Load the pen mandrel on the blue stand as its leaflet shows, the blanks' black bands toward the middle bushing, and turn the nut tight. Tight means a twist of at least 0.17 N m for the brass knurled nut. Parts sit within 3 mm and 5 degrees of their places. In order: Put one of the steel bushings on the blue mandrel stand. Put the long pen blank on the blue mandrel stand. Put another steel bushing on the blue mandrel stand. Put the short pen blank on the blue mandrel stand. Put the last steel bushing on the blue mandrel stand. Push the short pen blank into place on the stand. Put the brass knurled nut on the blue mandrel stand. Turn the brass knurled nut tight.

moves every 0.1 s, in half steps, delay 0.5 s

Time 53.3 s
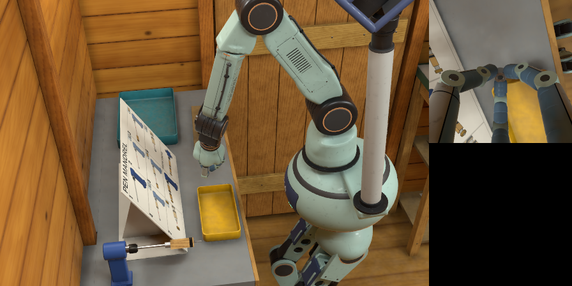C539 R488781571491594532572529437009t500487646i511506646m490506646e524640553

R510494406534444528500
R513494411533446529500
R515492414532446531500
R515492417530446532500
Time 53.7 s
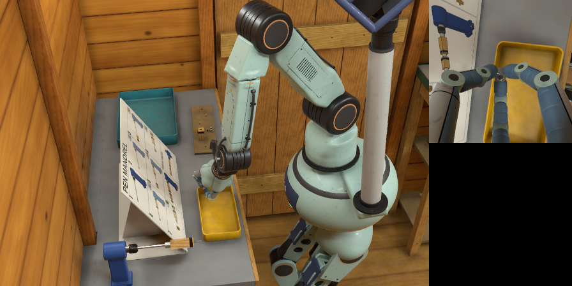C539 R487779547465582546588545486009t500487646i511506646m490506646e526644533

R520490419530446535500t500512494m513490492
R522488421527448538500
R525488424527448540500
R525488427527450540500
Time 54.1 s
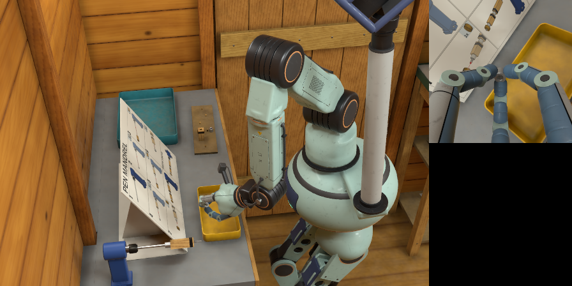C539 R488777528436563544576558528009t500487646i511506646m490506646e531653510

R520488437523458536500
R513490449517466530500
R497496470511480520500
R483498485507490510500i487492492m515491491
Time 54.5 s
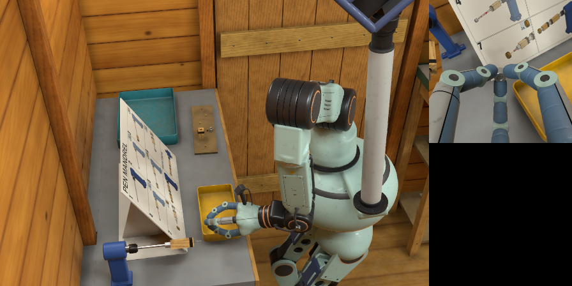C539 R492774507407532520536562570009t500487646i511506646m489506646e540668491

R485500495
hold
hold
hold
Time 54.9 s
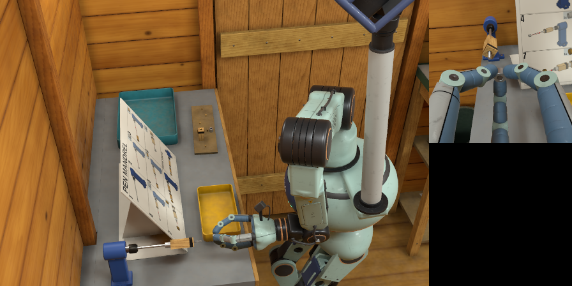C539 R496771492400505492496553585009t500487646i510506646m489506646e545683480

R497498500
R492498500
R489498500
R490498498
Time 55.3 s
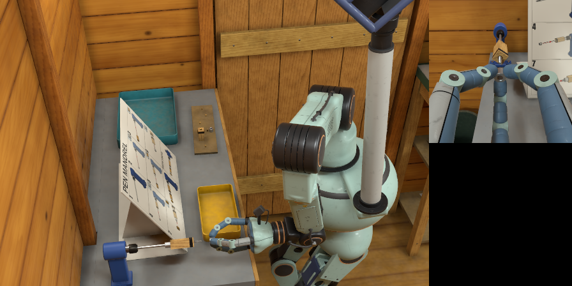C539 R494770490401501488490550586009t500487646i511506646m489506646e542686480

R490498498
R489500500
R489500500
R490500498
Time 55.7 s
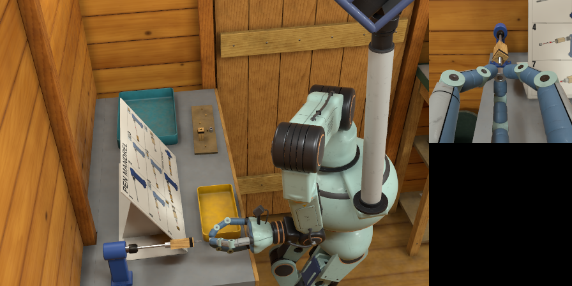C539 R493770490401501488490550586009t500487646i511506646m489506646e541685480

R490500498
R490500498
R487500498
R487500498
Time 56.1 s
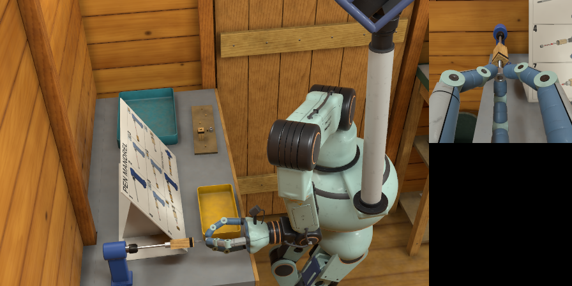C539 R491770489401501488490550586009t500487646i511506646m489506646e539685482

R489500500
R490500498
R490500498
R489500500
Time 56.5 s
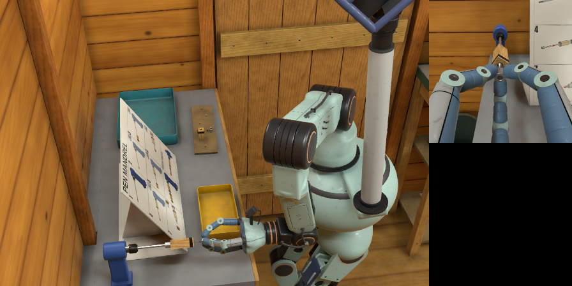C539 R489770489401501488490550586009t500487646i511506646m489506646e537684483

R489500500
R490500498
R490500498
R487500498
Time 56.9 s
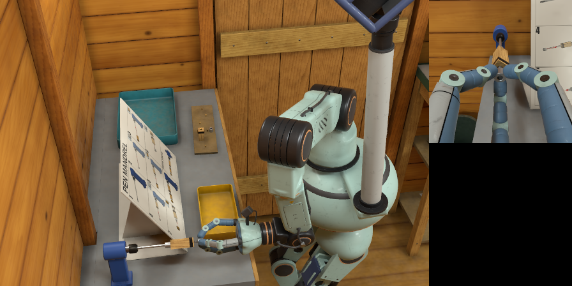C539 R486770489401501488490550586009t500487646i511506646m489506646e534684484

R487500498
R489500500
R490500498
R490500498
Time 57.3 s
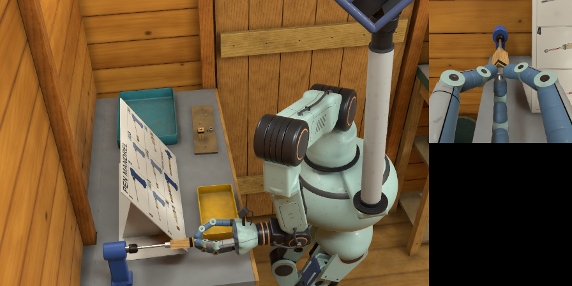C539 R484770488401501488490550586009t500487646i511506646m489506646e532684485

R492500500
hold
hold
hold
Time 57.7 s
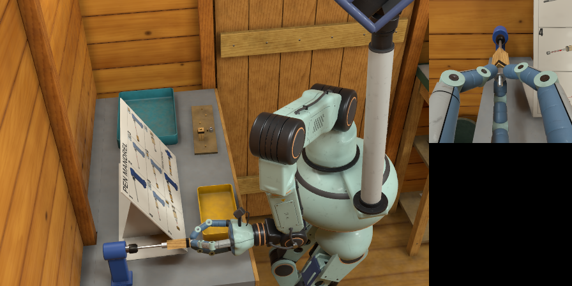C539 R481770488401501488490550586009t500487646i511506646m489506646e530684487

Rt500495499i504502500m496502500
hold
hold
Rt500495499i503502499m497502499
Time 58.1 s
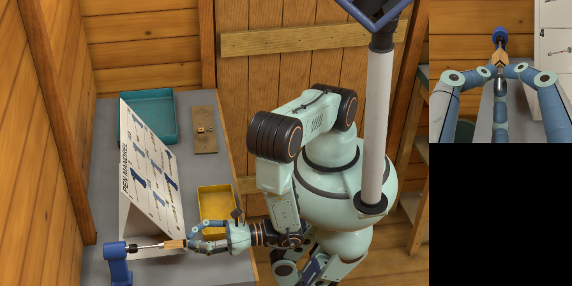C539 R480770488401501488490550586009t500487646i511506646m489506646e529684487

Rt500494500i504502500m496503500
Rt500492501i503502501m497502501
Rt500490501m499501501
Rt500490502i500500501
Rt500490501
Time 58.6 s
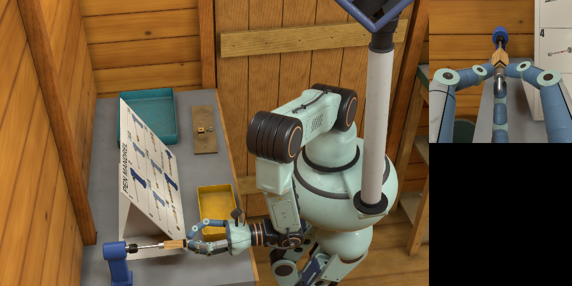C539 R480770488401501488490550586016t500483645i514508646m486507646e529684487

Rt500490501
hold
hold
Rt500498500
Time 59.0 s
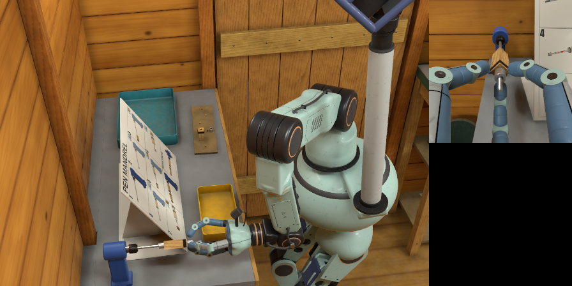C539 R480770488401501488490550586027t500474645i517510646m483510646e529684487

hold
hold
hold
hold
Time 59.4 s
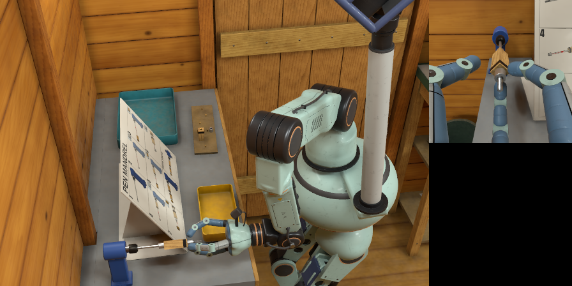C539 R480770488401501488490550586034t500462647i517510646m483509646e529684487

hold
hold
hold
R521500502
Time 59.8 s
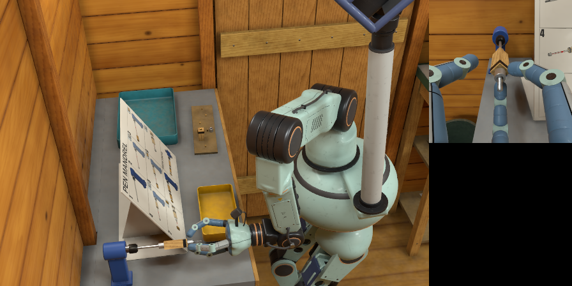C539 R480770488401501488490550586036t500461647i517510646m483509646e529684487

R547500506
R558500512500502500500
R553500521501506499500
R528502548504518493500
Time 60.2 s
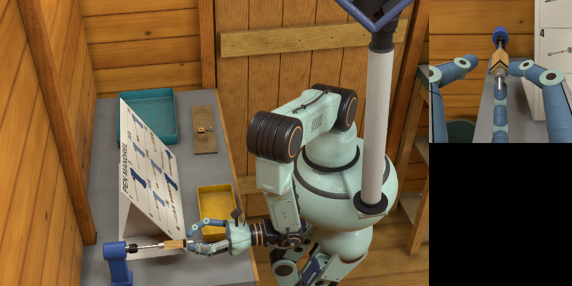C539 R480770488401501488490550586036t500460647i517510646m483509646e529684487

R503504577507532487500
R484506603509544483500
R474506621509552480500
R472506628509554478500
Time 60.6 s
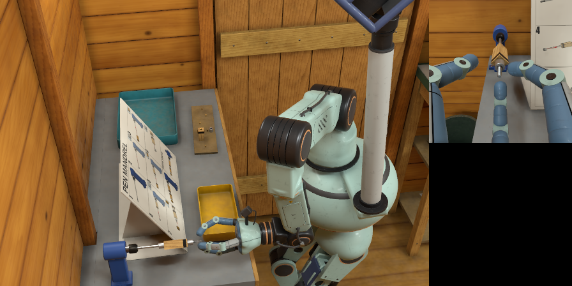C539 R488770489401501488490551586036t500460647i516510646m483509646e535684483

R473508627508556476500
R476508629504556475500
R479508630502554473500
R483508631501552475500
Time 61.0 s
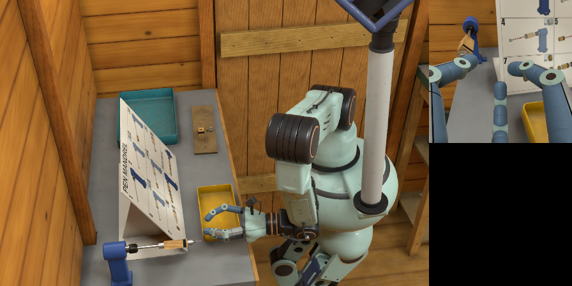C539 R490771505401509509512546588036t500460647i516510646m483510646e537681484

R487508633499550473500
R490508633497544473500
R494508634494540476500
R499508633494536479500
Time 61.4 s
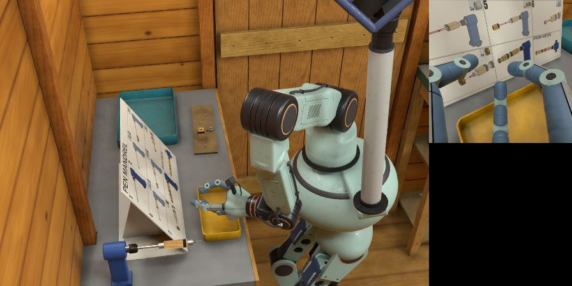C539 R485773530412522543548537580036t500460647i516510646m483510646e525672497

R501510633494534479500
R506514632492530480500
R506514632491528481500
R506514626491528484500
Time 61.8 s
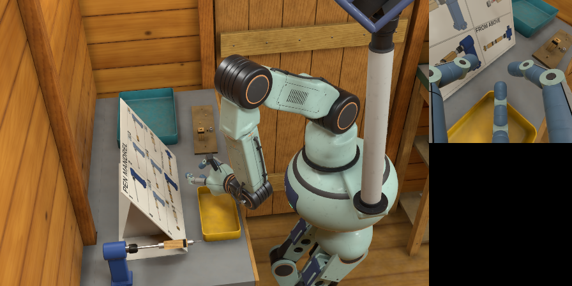C539 R482775563443538573582523553036t500460647i516510646m484510646e511665518

R505514619491526487500
R504512595493518490500
R502508567496512493500
R500502533497506497500
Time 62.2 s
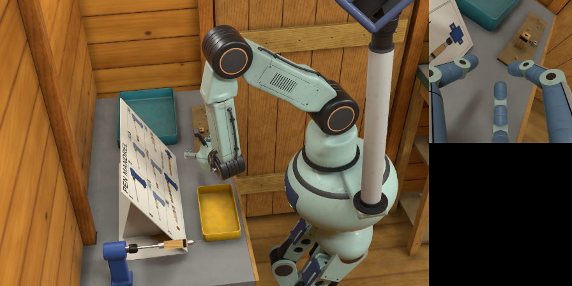C539 R483778589467548581594512532036t500460647i516510646m484509646e504660543

R501500510
hold
hold
R496510507500502500500
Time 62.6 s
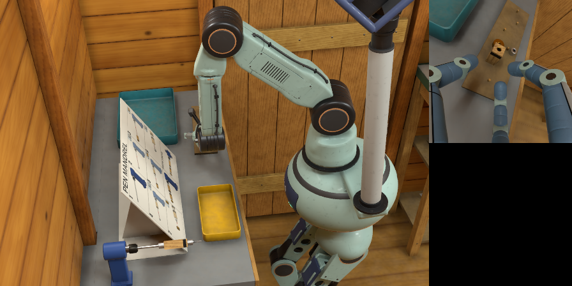C539 R485781618490556582599501511036t500460647i516510646m484510646e502659564

R494522517
R496526523
R496526523
R498526521
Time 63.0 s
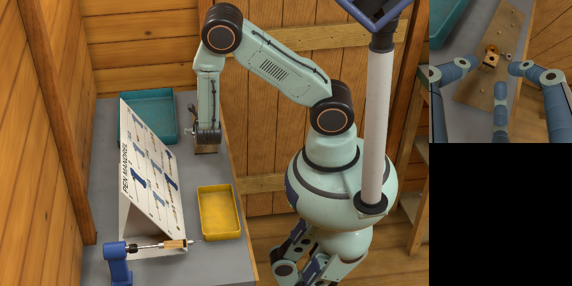C539 R485782622493558581600500508036t500460647i516510646m483510646e502659568

R498524521
R500514514
hold
hold
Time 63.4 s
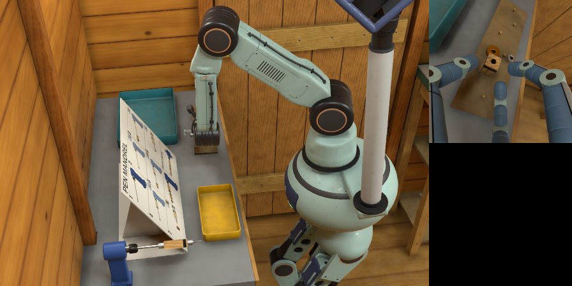C539 R485785625494558582600500507036t500460647i516510646m483510646e500663570

hold
Rt500508500i496498500m504498500
Rt500506501
Rt500506501
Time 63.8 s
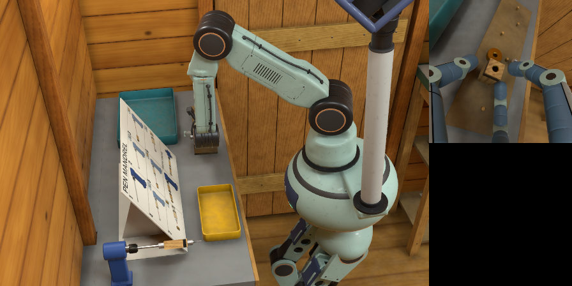C539 R484790630494558582600500507036t500460647i516510646m484510646e497667574

Rt500506500i496498500m504498500
Rt500508500i496498500m504498500
Rt500508499i496498500
Rt500508499i496497499m504497499
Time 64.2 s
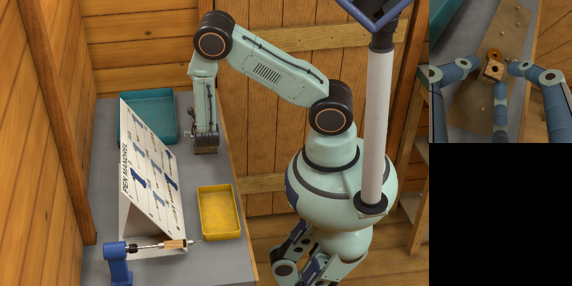C539 R484790629494558581600500508031t500464647i515509647m485509646e497667574

Rt500508499i496496499m504497499
Rt500508499m503497500
Rt500509498i497495499m503496500
Rt500511497i496493498m503495499
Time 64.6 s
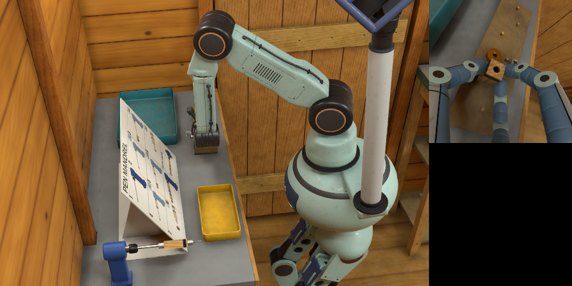C539 R484790629494558581600500508021t500471647i511507647m489507646e497667574

Rt500513495i496492496m504493497
Rt500514494i495490495m506492495
R500492500
R500482500
R500468500t500506498i496497498m503497498
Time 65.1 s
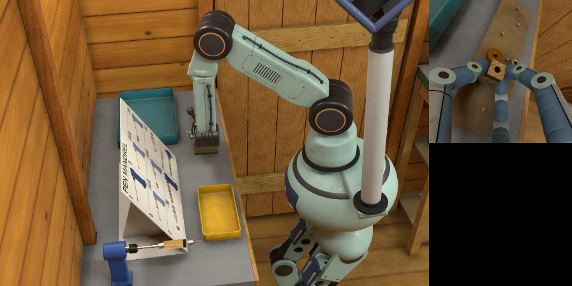C539 R484790629494558581600500508015t500474648i509506648m491506648e497667574

R500460500t500510497m504495497
R500472500t500513495m505493496
Rt500514494m505491495
Rt500514494m505490495
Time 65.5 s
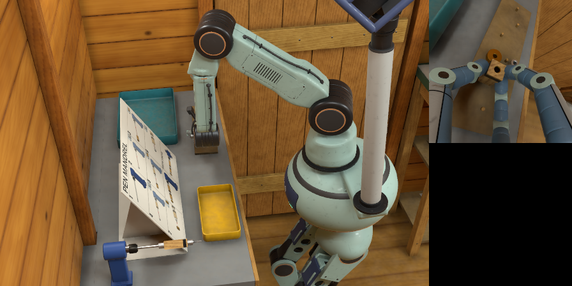C539 R484790629494558581600500508014t500475648i508506647m493505647e497667574

Rt500515494
R500500497501502501500
R500498489500510508500
R502498476497518517500
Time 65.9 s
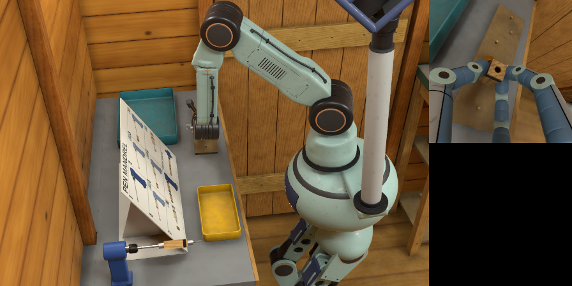C539 R484783629494558581600500508013t500475648i507507647m493506647e502661573

R503496459495530530500
R505494446493542539500
R503492439494548544500
R503492436496550545500
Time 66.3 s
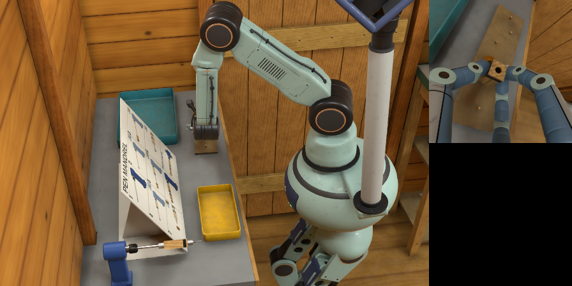C539 R484783629494557582600501506013t500476647i507507647m493506647e502661573

R505492435496552545500
R503492434496554545500
R503492434497554544500
R503492434499554542500
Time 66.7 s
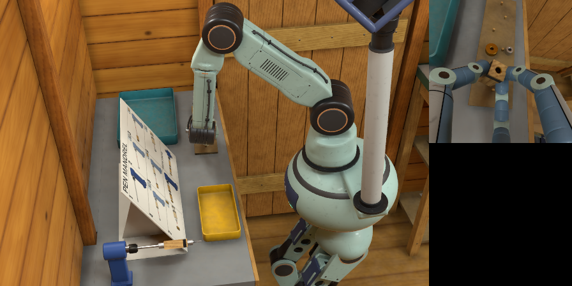C539 R485782619501560580595525480013t500476647i507507647m493507647e502659567

R503492434499556542500
R504492431500558544500
R504492431503558541500
R504492431503558538500
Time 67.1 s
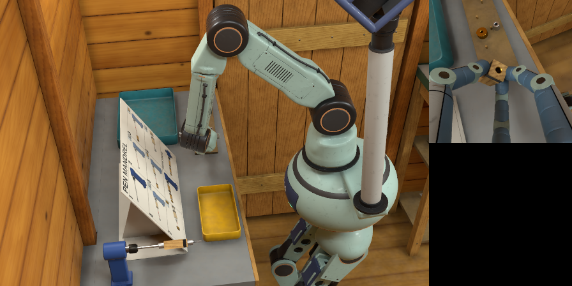C539 R486780607508564577571550451013t500476647i507507647m493507647e505656559

R502492429503558538500
R505492429506560538500
R504492431506560536500
R502490429507560534500
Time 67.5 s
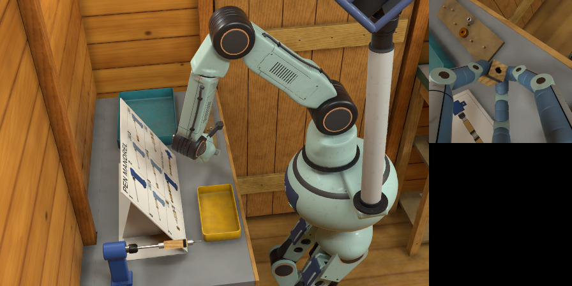C539 R487778592517568571526566430013t500476647i507507647m493507647e507654552

R502490429509560533500
R504490428509562533500
R504490428510562529500
R502490426512564527500
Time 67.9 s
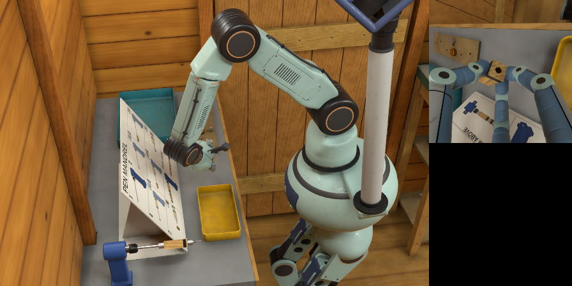C539 R489777576526572564474569432013t500476647i507507647m493507647e509653546

R502490426513564526500
R504490428513564526500
R502490426513564523500
R504488425516566520500
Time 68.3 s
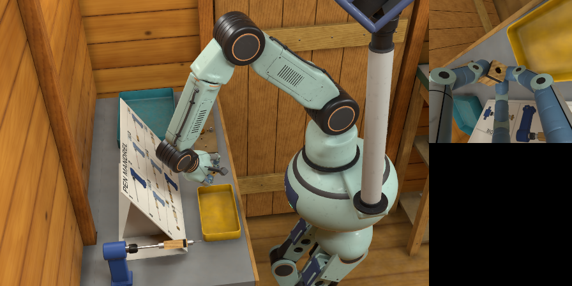C539 R490775560533576555431560459013t500476647i507507647m493507647e511652541

R504488425516564517500
R504490422516566517500
R504490422517566515500
R502488424518566513500
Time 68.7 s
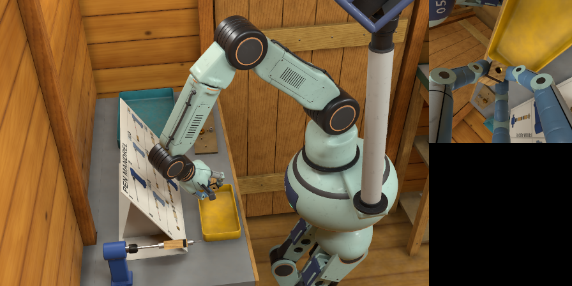C539 R491772541542580543410543509013t500476647i507507647m493507647e512653537

R501488422520568509500
R501488422518566508500
R504490425520564506500
R504490428518560505500
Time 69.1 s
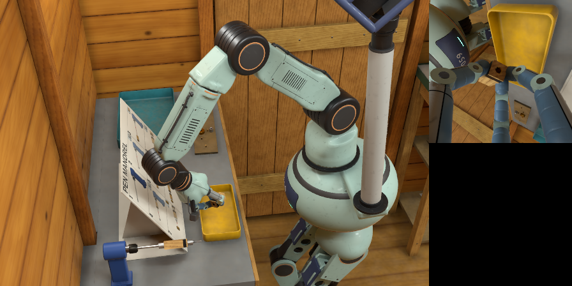C539 R492770526548581533418528551013t500476647i507508647m493507647e513654533

R500492445513548502500
R500494465508532500500
R501496480506518500500
hold
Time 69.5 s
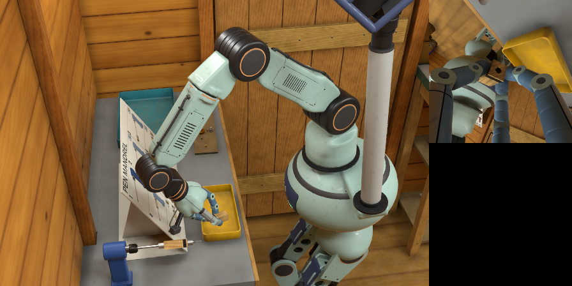C539 R493767506555582518457510590013t500476647i507508647m493507647e513656529

hold
hold
R499512493499500501500
R498522486499502501500
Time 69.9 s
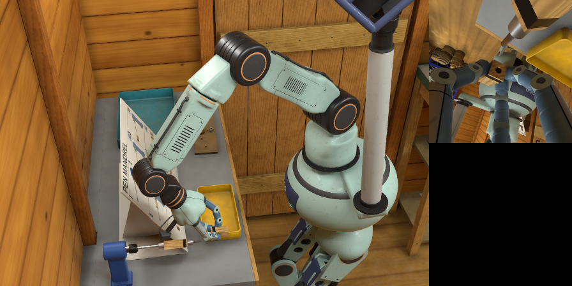C539 R493766495557582508487500599013t500476647i507508647m493507647e513657527

R499516487
hold
R500500500
hold
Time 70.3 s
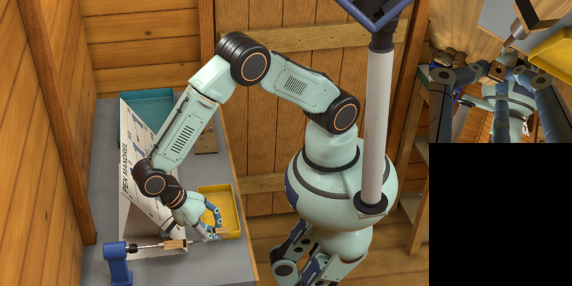C539 R493766495557582507488500599013t500476647i507508647m493507647e513657527

hold
R496502498497498500500
R493502498497496500500
R490500498
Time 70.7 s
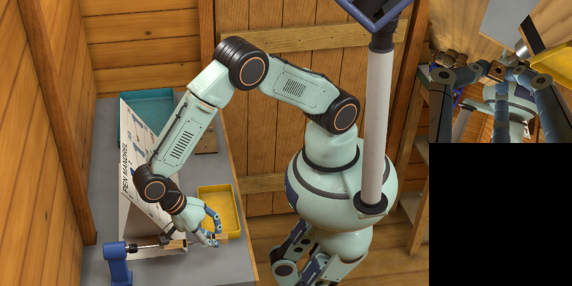C539 R493769493557582507489500599013t500476647i507508647m493507647e512659525

R490500498499498501500
R490500498
R489500500
R489500500
R490500498
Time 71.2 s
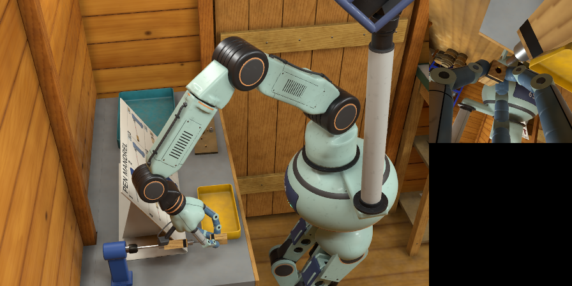C539 R492769492557582506487501599013t500476647i507508647m493507647e511660525

R490500498
R490500498
R490500498
R490500498
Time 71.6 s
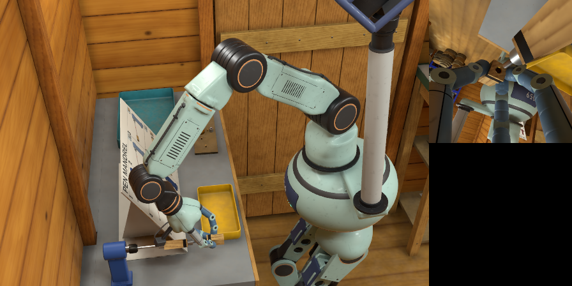C539 R490769492556583506486502599013t500476647i507508647m493507647e510661525

R490500498
R492500500
R490500501
R490500498
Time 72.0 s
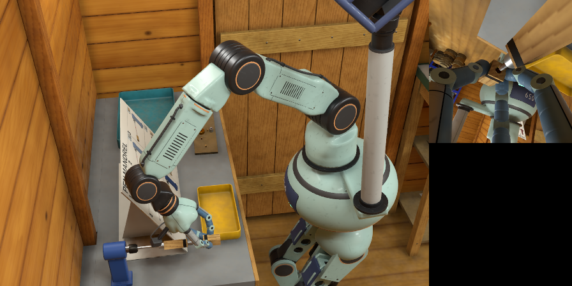C539 R488769492556583506486502599013t500476647i507508647m493507647e509662525

R493500498
hold
hold
hold
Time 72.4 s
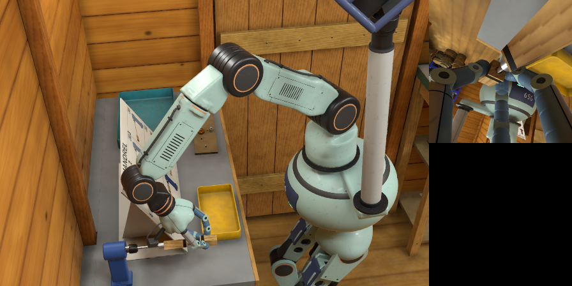C539 R486769492556582506486502599013t500476647i507508647m493507647e508663525

R490500498
R479500498
R470500498
R466500496
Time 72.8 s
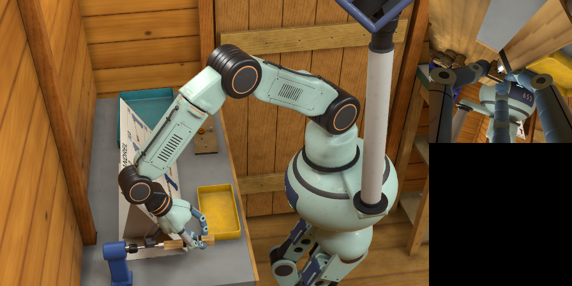C539 R484769491556583506486502599013t500476647i507508647m493507647e508664524

R469500496
R469500496
R469500496
R473500498
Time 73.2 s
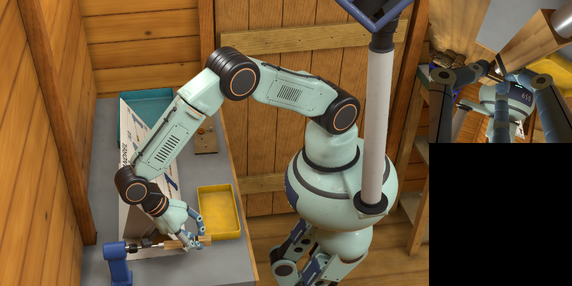C539 R481769491556582506486502599013t500476647i507508647m493507647e507666524

R484500498
hold
hold
hold
